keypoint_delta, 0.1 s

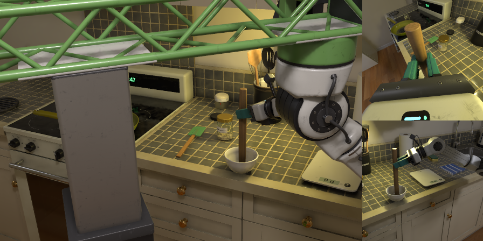R 173 573 1306, -57 41 72, 79 1 61, 24. Camera 783, -2 41 91, 100 4 0

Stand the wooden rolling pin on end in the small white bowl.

R500506499519501515481500485
